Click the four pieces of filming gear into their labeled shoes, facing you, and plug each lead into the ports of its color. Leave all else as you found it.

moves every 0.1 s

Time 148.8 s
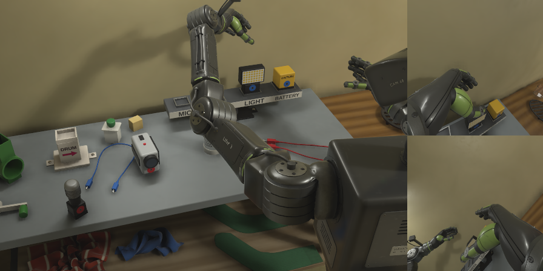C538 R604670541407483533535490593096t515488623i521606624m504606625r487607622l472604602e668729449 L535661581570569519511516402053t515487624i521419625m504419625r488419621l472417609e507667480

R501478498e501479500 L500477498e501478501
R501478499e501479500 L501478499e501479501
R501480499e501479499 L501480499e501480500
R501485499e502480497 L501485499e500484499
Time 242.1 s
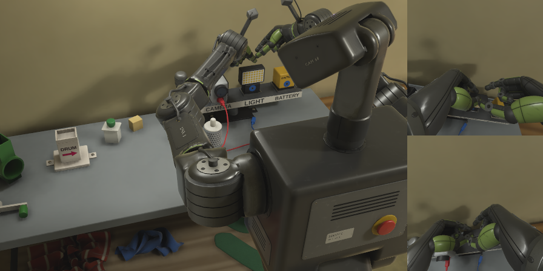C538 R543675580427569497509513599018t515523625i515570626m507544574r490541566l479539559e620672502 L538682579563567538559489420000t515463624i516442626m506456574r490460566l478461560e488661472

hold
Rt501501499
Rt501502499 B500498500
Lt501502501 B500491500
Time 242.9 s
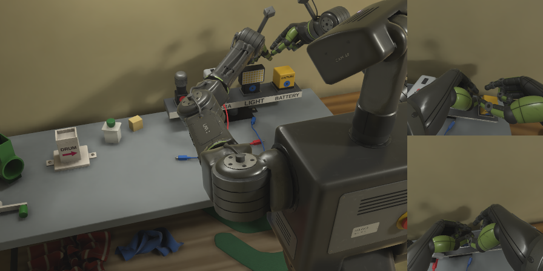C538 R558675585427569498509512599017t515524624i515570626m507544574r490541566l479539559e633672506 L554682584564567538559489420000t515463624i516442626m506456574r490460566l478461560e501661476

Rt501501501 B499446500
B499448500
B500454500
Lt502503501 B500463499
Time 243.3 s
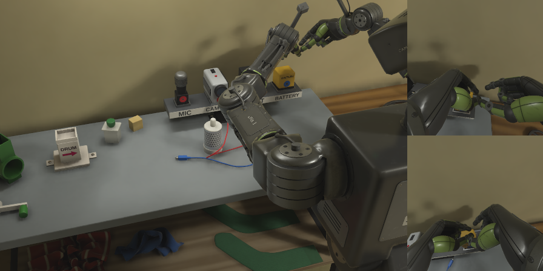C538 R581675591427568498509512599017t515524625i515570626m507544574r490541566l479539559e654672512 L576682590563567538559490420000t515464624i516442626m506456574r490460566l478461560e522661482

B500475499
B500488500
hold
Rt502501499
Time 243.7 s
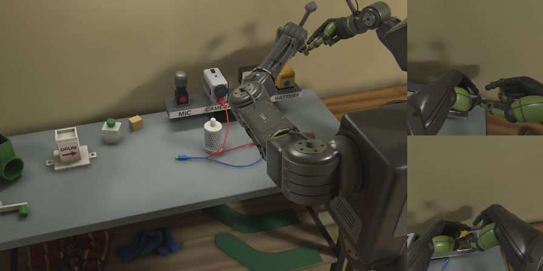C538 R584675592427569498509512599017t515524625i515570626m507544574r490541566l479539559e661672514 L579682591564567538559489420000t515464625i516442626m506456574r490460566l478461560e528661484

hold
Lt501502500
Lt501502500
hold
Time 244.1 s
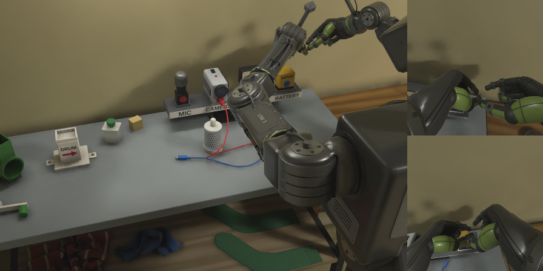C538 R585675592427569498509512599018t515524624i515570626m507544574r490541566l479539559e661672514 L579682591564567538559489420000t515464624i516442626m506456574r490460566l478461560e529661484

hold
R497499498
hold
R499499498t501503500i500496499 L499499498t501505501i500498500
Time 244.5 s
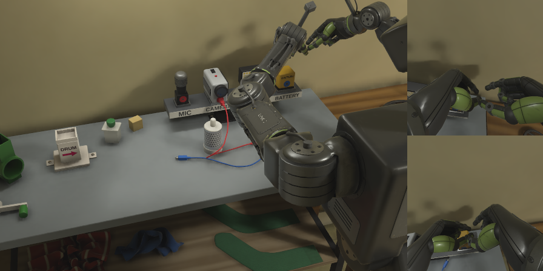C538 R584675592427569498509512599017t515524624i515570626m507544574r490541566l479539559e661672514 L579682591564567538559489420000t515464624i516442626m506456574r490460566l478461560e529661484

R500498498t500511500i500488499 L496502492500497501500t501518500i499487500
R500496498t500511500 L490506482500494502500t501520500
R499496498500501501500t499506500i500495500 L482511471499490503500t499512499
Rt500503500i500498500 L477515463498486504500t499500500
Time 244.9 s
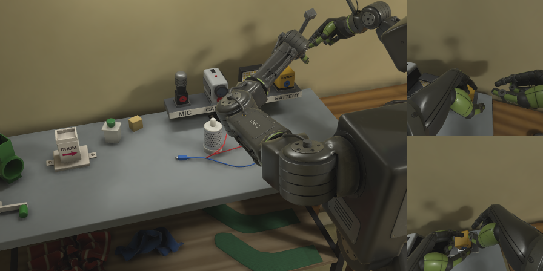C538 R585674592427568498510513599002t515534624i516559625m507544574r490541566l479539559e661672514 L574685583557569544568491427024t516482624i515429626m506456574r490460566l478461560e522665481

R499499498500500500500t501503499i501496499 L475518461498484504500t499496500
Rt500499500i500499500 L474522463498484505500e478516485
Rt500507498i501493498m500500499r500500499 L473526467498484505500e482514486
Rt502518493i503482492m500500497r500500497l501501498 L472530472498484505500t500499500
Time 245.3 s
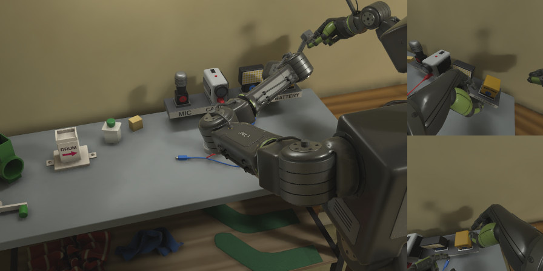C538 R584674592427568498509513599000t515539623i517553624m507544574r490541565l479539559e661673514 L562696568540574555584495446021t515478624i515429626m506456574r490460566l478461560e512672474

Rt500499500i500501500m499500500r500499500l501500500 L471533479498484505500
Rt501504499i501496499m500500499r500500499l500500499 L470537485498484505500
Rt500497501i500503501m500500497r500500497l500500497 L471539489498484505500
Rt500496502i499505502m500499500r500500499l500500499 L472539492498484505500e505514495
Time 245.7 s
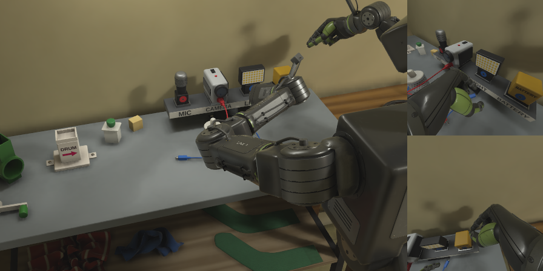C538 R584674592427568498509513599000t516539623i517553624m506544571r490540563l479539557e661672514 L549712563521577560594500467020t515478624i515429626m506456574r490460566l478461560e510680470

Rm500500502r500500502l500500502 L477532494499487504500e505509498
Rr500500502l500500502 L483524496499491503500
Rm500500502r500500502l500500502 L490513497499494502500
Rm500500501 L496504498
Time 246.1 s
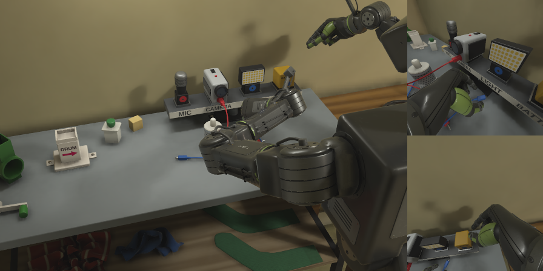C538 R584674592427568498509513599000t515535625i516557625m506543574r490540565l478539559e661672514 L542721561510579561598503479020t515478624i515429626m506456574r490460566l478461560e512683469

hold
hold
Rt500501500
hold
R500498498
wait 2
L499510502501500500500t500498500i500504500
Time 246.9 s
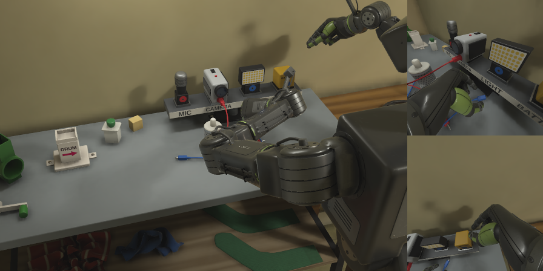C538 R584674591427568498509513599000t515536625i516557625m506544574r490540566l478539560e661672514 L542722562510579561598503479020t515478624i515429626m506456574r490460566l478461560e512683469

L499521506t500495500i500507500
L499523506500499499500
L499515505t500496500i501507500
L499507502t500496500i501507500
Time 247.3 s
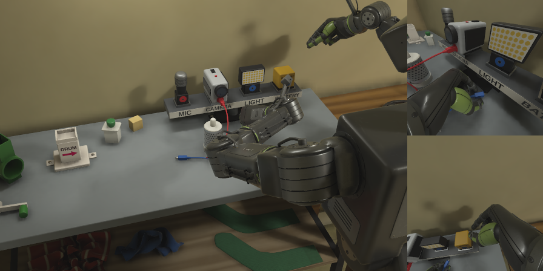C538 R585674592427568498509513599000t515536625i516557625m506544574r490540566l478539560e661672514 L542730565511578561598503480011t516472624i516438626m506456574r490460566l478461560e516686469

Lt499496500i501507500
L499502499t498496500i500507500
R499499499 Lt498495500i500507500
Lt498495500i500507499
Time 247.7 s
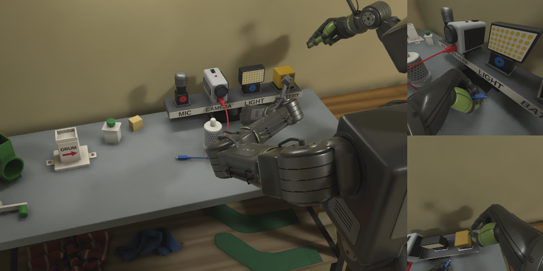C538 R585674591427568498509513599000t515536625i516557625m506544574r490540566l478539560e661672514 L542730565511578561598502480004t517470625i516445626m506456574r490460566l478461560e516687469

Lt498498499i500504499
Lt499493498i502509497m500500499r500500499l501500499
Lt499487496i502513495m500500497r500500497l501500497
Lt499484495i502513494
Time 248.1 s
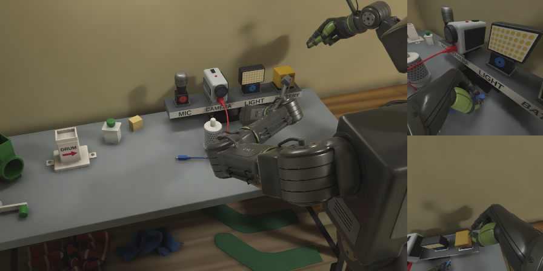C538 R584674591427568498509513599000t515536625i516557625m506544574r490540566l478539560e661672514 L542730565511578561598502480003t517471625i517449625m506456572r490460564l479461558e516687469

Li502511495m500500497r500500497l501500497
Lt499483495i502511495m500500497r500500497
Lm500500497l500500498
L500501499500501501500t499487497i501508497
L502499498500506501500t500496499i501503499m500500501r500500501l500500501
